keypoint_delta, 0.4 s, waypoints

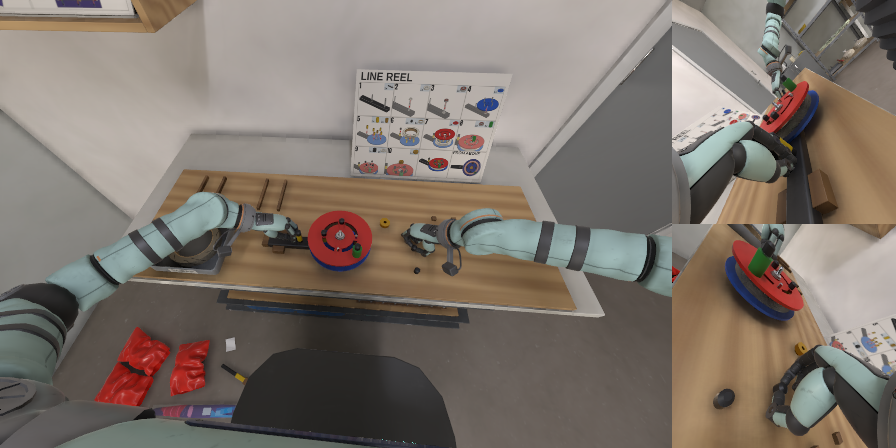R 197 568 311, 0 100 1, -68 -1 73, 4, tips 15 26 90, 15 48 91, 5 37 60. L -126 549 331, 29 95 6, -94 30 -17, 0, tips 12 -43 102, 19 -46 105, 4 -40 103. Base. Camera 588, -1 83 56, 100 1 0

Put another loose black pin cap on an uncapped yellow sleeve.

R495424502497499503503499496t500506498i501494498m500500496 L502515500490503497499502499t501496498i499508497m500502500 B500500500
